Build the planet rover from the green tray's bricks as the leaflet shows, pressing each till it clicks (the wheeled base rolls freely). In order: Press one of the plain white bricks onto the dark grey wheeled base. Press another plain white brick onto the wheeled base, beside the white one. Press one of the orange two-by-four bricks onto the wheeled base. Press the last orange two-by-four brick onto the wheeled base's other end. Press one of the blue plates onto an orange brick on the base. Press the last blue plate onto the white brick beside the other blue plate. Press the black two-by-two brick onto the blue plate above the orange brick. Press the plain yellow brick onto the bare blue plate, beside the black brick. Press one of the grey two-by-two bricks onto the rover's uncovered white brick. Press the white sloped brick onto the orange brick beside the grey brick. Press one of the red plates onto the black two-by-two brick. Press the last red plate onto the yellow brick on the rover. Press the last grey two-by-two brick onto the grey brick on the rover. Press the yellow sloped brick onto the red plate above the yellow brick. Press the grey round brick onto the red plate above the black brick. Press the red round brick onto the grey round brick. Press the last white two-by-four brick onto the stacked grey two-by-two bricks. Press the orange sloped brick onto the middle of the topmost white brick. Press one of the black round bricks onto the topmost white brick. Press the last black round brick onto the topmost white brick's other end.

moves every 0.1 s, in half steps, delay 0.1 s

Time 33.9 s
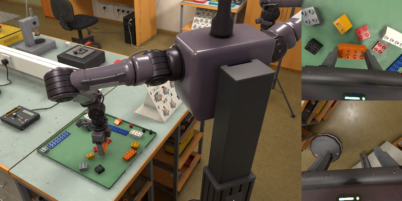C535 R640673588500600500595500532110e667584522 L437736489500600501507499600062e428617433

L455472573500462500500
L456474571500462500500
L455476569500464500500
L456478571500464500500
L457480570500462500500
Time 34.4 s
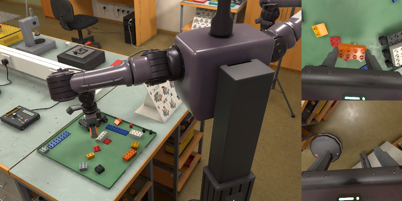C535 R640673588500600500595500532110e667584521 L424729509500600500472500596062e426624443

L457480570501462502500e497522563
L456482571501464502500
L456486571500464500500
L460494566500464500500
L469506552501472502500
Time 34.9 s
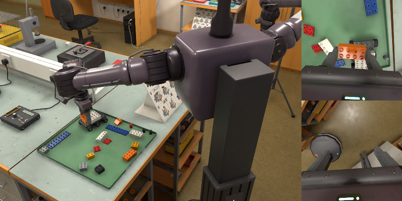C535 R640673588500600500595500532110e667584521 L412725529501600500440500580062e425630459

L478518532501482502500
L488516515501492502500
L496508502
L501502497
hold
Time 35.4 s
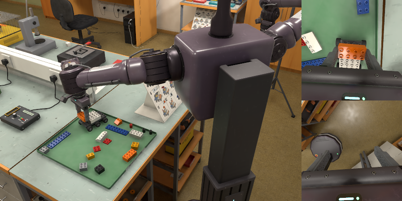C535 R640673588500600500595500532110e667584521 L407729536500600500431500572062e427634469

hold
hold
L501504497500498500500
L503508496
L504512495
L503514496
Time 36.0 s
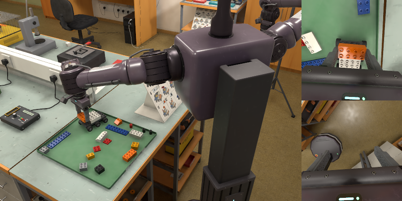C535 R640674588500600500595500532110e667584521 L407730536500600500430500572062e427635469

L502516499
L503516501
L503512501
L502506499
L501504497
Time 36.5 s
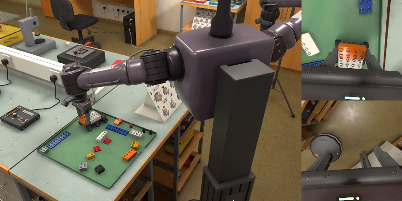C535 R640673588500600500595500532110e667584521 L408734536500600500430500572062e428636470

L501504497
L501506497
L501510497
L500518496
L499526494498500501500
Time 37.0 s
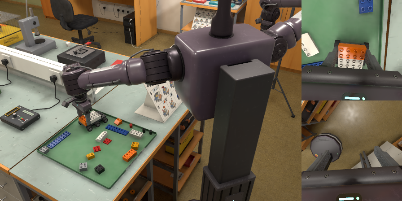C535 R640673588500600500595500532110e667584521 L408735536500600500430499572062e428637471

L499526494
hold
hold
hold
L500510496
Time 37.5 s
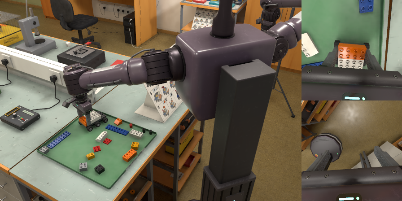C535 R640674588500600500595500532110e667584522 L408736536499600500430500572062e429637472

L500500496500500500510
L500498496500500500509
hold
hold
L501498497
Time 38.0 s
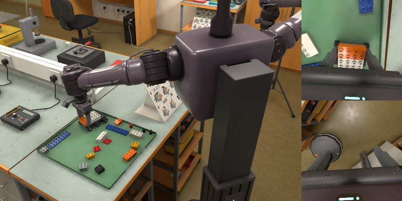C535 R639673588500600500595500532110e667584521 L408736536499600500430500572072e428637471

hold
hold
hold
hold
L501476497
L503450496
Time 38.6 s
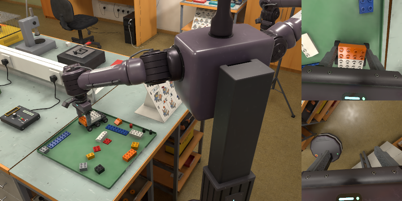C535 R640673588500600500595500532110e667584521 L408736536499600500430500572071e428637471

L507432492500504500500
L515428485500510500500
L540452463500526500500
L563484440500544500500
L574504430499550498500
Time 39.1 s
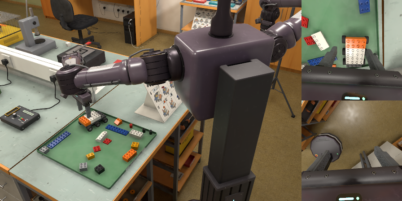C535 R640674588500600500595500532110e667584521 L412721532499600500438499578071e426631462

L577510428499552498500
L576514429500552500500
L576514429500552500500
L576516429499552498500
L576518429499552498500
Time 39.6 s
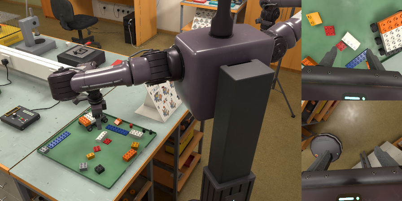C535 R640673588500600500595500532110e667584521 L433723513499600500483499599071e425625445

L576518429499550498500
L574520430500550500500
L574522430500550500500
L572524431499550498500
L569526434499548498500
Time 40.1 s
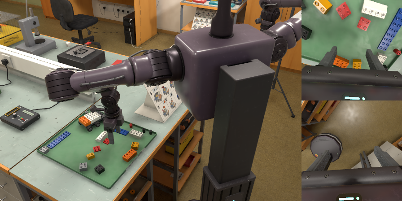C535 R640673588500600500595500532110e667584521 L454729494499600500532500595071e427620436

L562528442500542500500
L542530460500528500500
L522530477500516500500
L508518489
hold
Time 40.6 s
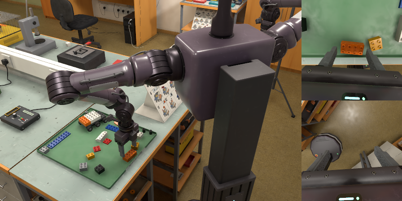C535 R640674588500600500595500532110e667584522 L468737481499600500561501579071e427622436

L499500498
hold
L501502497
L502512499
L503524501
L502528499
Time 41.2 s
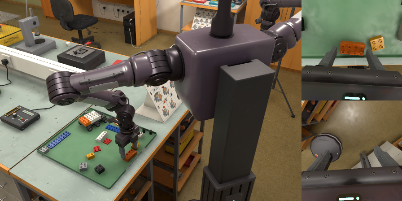C535 R640673588500600500595500532110e667584521 L468739481499600500561501579071e427623437

L501526497
L499514498
hold
L499500498
L501500497502500499460
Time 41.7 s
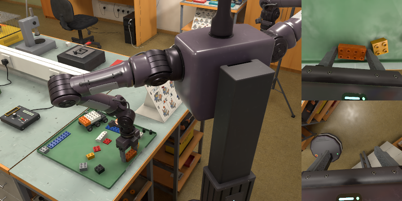C535 R640673588500600500595500532110e667584521 L468744481499600500561501579071e427626439

L501500497502500499460
L499500498500500500460
hold
L500498500500500500460
L502498499500500500490
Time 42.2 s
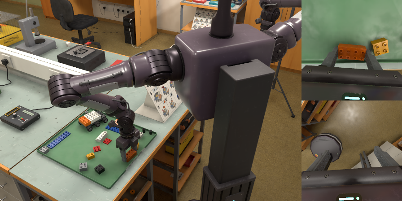C535 R640674588500600500595500532110e667584521 L468744481500600500561500579063e427626438

L501500497500500500490
L501500497500500500490
hold
hold
L499500498
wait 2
L499474498
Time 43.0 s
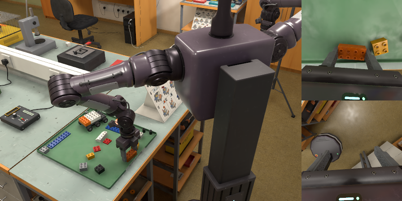C535 R640674588500600500595500532110e667584521 L469744481500600500561500579062e427626439

L496452502500498500500
L484446526500484500500
L469450552500470500500
L455460573500458500500
L447474584500450500500
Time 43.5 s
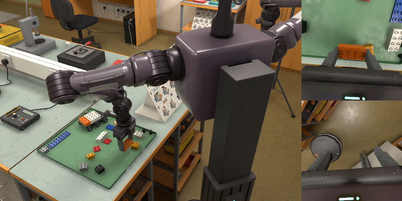C535 R640673588500600500595500532110e667584521 L464732489500600500548500588062e427622437

L445480590500448500500e490522546
L444482590500448500500e492520554
L444482590500448500500
L444486588500448500500
L445488590501448502500
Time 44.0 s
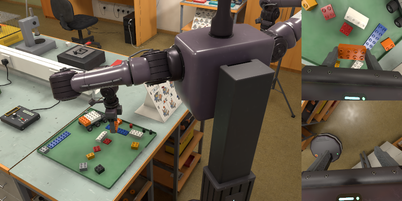C535 R640673588500600500595500532110e667584521 L448727515500600500499500600062e425627449

L444488590501446502500
L444492590500446500500
L444494590502448499500
L445496590503448501500
L450500581501452502500
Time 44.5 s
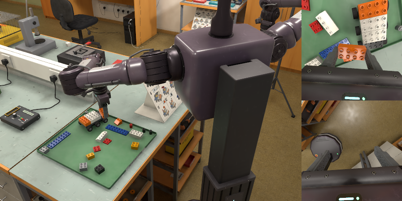C535 R640674588500600500595500532110e667584521 L432725540501600500450500587062e427634468

L462512561501464502500e522508572
L476522535501478502500
L487516514501490502500
L496508500
L501504497
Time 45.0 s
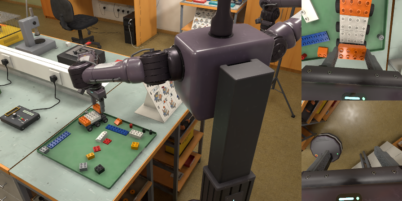C535 R640674588500600500595500532110e667584521 L425728553500600500430500572062e431637482

hold
hold
hold
L502504499
L504508500499500503500
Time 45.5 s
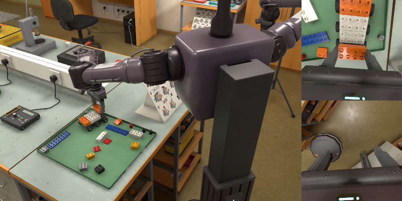C535 R640674588500600500595500532110e667584521 L425729553500600500430500572062e432637483

L504512498
L503514496
L500516496
L498516496
L498512496
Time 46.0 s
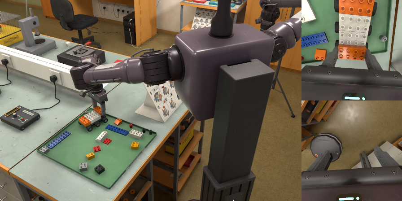C535 R640674588500600500595500532110e667584521 L425733552499600499430500572062e433639484

L499506498
L501504497
L501504497
L501506497
L501510497
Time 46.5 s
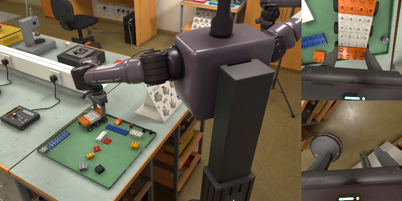C535 R640674588500600500595500532110e667584521 L425735552499600499430500572062e433640484

L500518496
L499526494
L498526492
hold
hold
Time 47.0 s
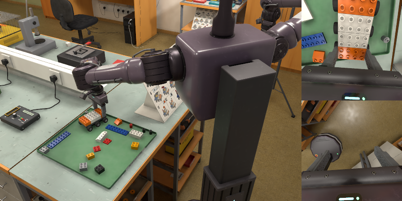C535 R640674588500600500595500532110e667584521 L425736553499600500430499572062e434640485

hold
L498524492
L498528492
L498528492500500500500
hold
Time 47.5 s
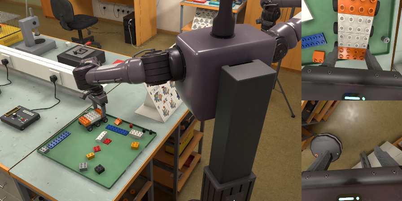C535 R640674588500600500595500532110e667584522 L425736553499600500430500572062e434640485

hold
L499514494
L498502496500500500510
L498498496500500500509
hold
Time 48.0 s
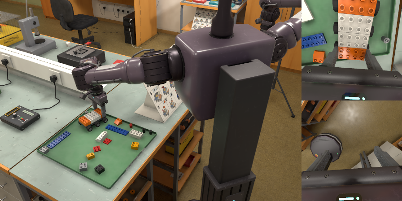C535 R640674588500600500595500532110e667584522 L425736553500600499430500572062e433640485

hold
hold
hold
hold
hold
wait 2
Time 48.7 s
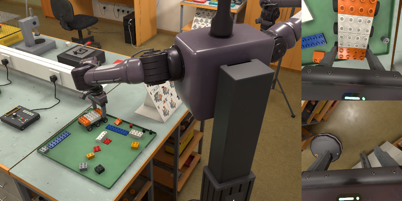C535 R640673588500600500595500532110e667584521 L425736552499600500430500572071e433640484

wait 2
L501478497
L501456497
L505444493500508500500
L513444486500518500466
L525466471500538500500
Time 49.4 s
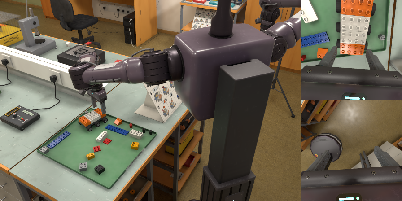C535 R640674588500600500595500532110e667584521 L425728552499600500432500574071e431637482

L540492456500560500500
L549510447500574500500
L551516446499580498500
L553522445499580498500
L553528445500580500500
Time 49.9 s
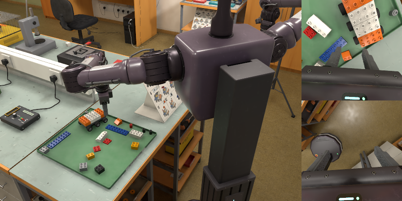C535 R640673588500600500595500532110e667584521 L436726541499600500483500599044e428634471

L550532449500574500500
L544536454499566498500e498500488
L529536469499544498500
L515532485500522500500
L505520493500508500500
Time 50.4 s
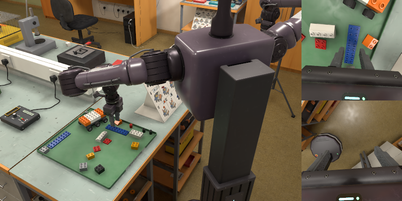C535 R640673588500600500595500532110e667584521 L448735529500600500545500589037e427635465

hold
hold
L501498497
hold
hold
L501512497
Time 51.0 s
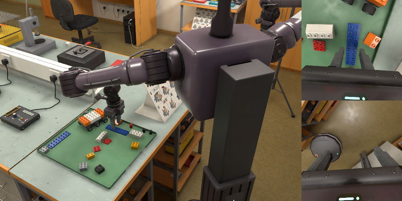C535 R640673588500600500595500532110e667584521 L449737528500600500548500588037e427635466

L504524498
L504526498
L499520498
L501512497
L501506497
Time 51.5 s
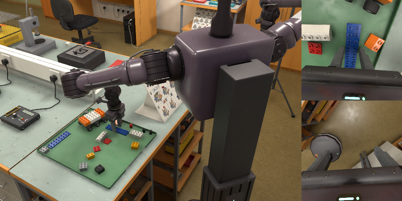C535 R640674588500600500595500532110e667584521 L450743528500600500548500588037e428638467

hold
hold
L499498498502500499463
hold
L499498498500500500500
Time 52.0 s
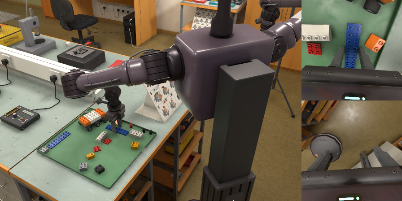C535 R640674588500600500595500532110e667584521 L450743528500600500548500588037e428638467

hold
hold
L501500497
hold
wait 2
L499480498
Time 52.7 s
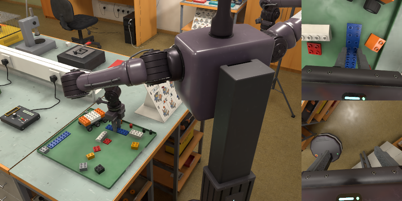C535 R640674588500600500595500532110e667584521 L450743528500600500548500588024e428638467

L497458499
L488438499500504500500
L473426500500506500500
L449432506500510500500
L430446512500514500500
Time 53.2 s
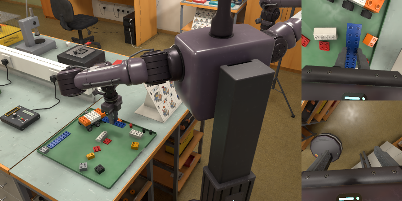C535 R640674588500600500595500532110e667584521 L445729529500600501551500586024e426633463

L417458514500516500500
L411468515500518500500
L408478514498518501500
L409486516500518500500
L413500514500518500500
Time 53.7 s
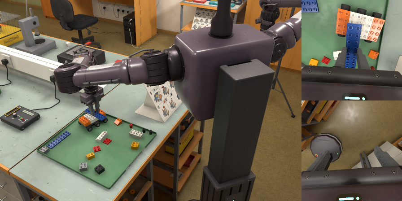C535 R640673588500600500595500532110e667584521 L421720533500600500564500577024e425629463

L423516513501516502500
L452530507501510502500
L478536500e505508522
L493526499501502502500
L499510498
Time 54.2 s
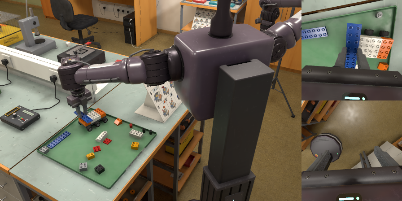C535 R639673588500600500595500532110e667584521 L407726536500600500572500570024e426630469

hold
hold
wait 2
L504500500
L506502499
L505506497
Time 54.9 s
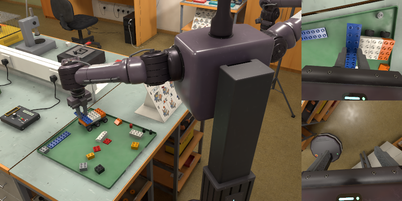C535 R640673588500600500595500532110e667584521 L407727536500600500572500570024e426631470

L503508496
L501506497
L502506499
L502504499
L501504497
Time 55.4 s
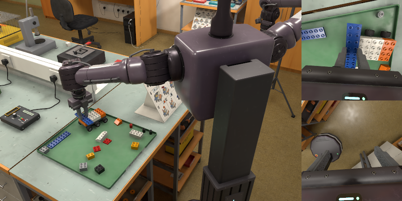C535 R640673588500600500595500532110e667584521 L408729536500600500572500570024e427631470

L501506497
L501512497
L500522496
L499528494
L498528492
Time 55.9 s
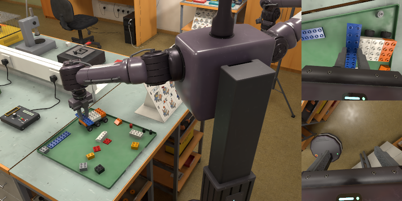C535 R640674588500600500595500532110e667584521 L408730536499600501572500570024e427632470

hold
hold
L498512492
L497502495497500499510
L498500496498500501508
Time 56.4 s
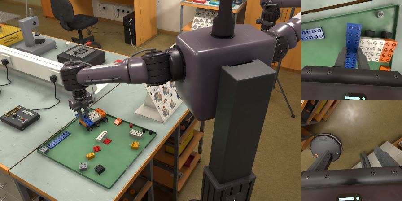C535 R640674588500600500595500532110e667584522 L408730536499600501572500570024e427632470

hold
L500498496500498500500
hold
L501498497
hold
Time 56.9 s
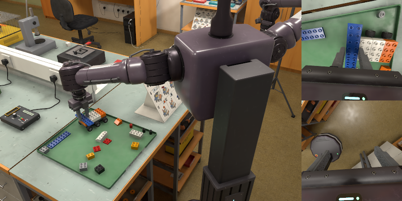C535 R640673588500600500595500532110e667584521 L408730536499600500571500570032e427632470

hold
L498478496500504500500
L494462492500510500503
L476468476500532500500
L458486459500558500500
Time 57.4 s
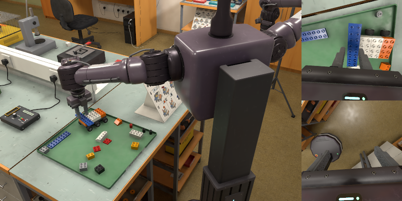C535 R640673588500600500595500532110e667584521 L406726535500600501576500565032e426630469

L443500451500576500500
L435510446500584500503
L434520442500588500500
L435524444500590500500
L438528447498586501500
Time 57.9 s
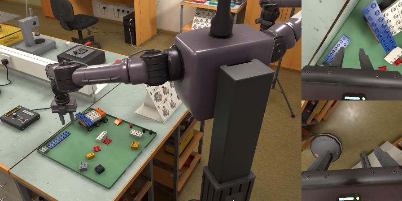C535 R639673588500600500595500532110e667584521 L390728521500600500600500495035e425628463

L445532452499576503500
L464534467501552502500
L481532481500530500500
L494520492
L500506496
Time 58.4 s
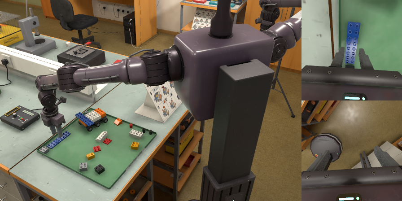C535 R639673588500600500595500532110e667584521 L379737512500600500584500446035e426631466

L501498497501500502500
L502496499
hold
hold
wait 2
L504498498
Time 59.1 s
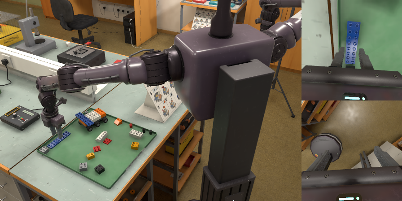C535 R639673588500600500595500532110e667584521 L379737512499600500584501446035e426631466

hold
hold
L502498499
hold
L502504499
L504516500
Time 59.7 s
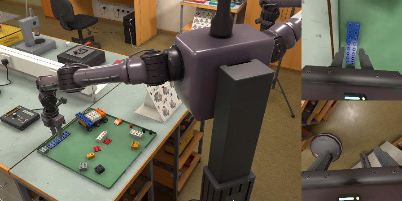C535 R640673588500600500595500532110e667584521 L379737512499600500584501446035e426631466

L504524500
L504524498
L502516499
L501506497
L504502498
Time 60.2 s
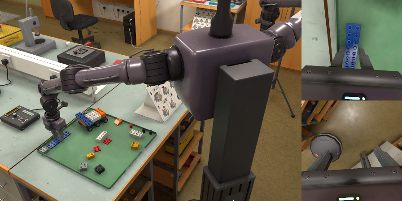C535 R639673588500600500595500532110e667584521 L379743512500600500584500446035e427634469

hold
hold
L501498497500500500465
hold
hold
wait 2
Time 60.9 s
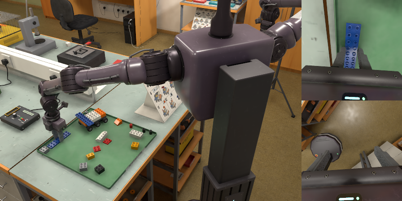C535 R639673588500600500595500532110e667584521 L379743512500600500584500446025e427634469

hold
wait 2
L502478499
L504456500500498500500
L516438510500484500500
L532430522500468500500
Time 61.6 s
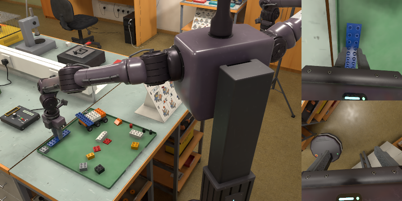C535 R639673588500600500595500532110e667584521 L380737512499600500585501448024e426630464

L546436537500450500500
L560446550499434498500e500482504
L568456557501424497500
L572466560500420500500
L573476557500420500500
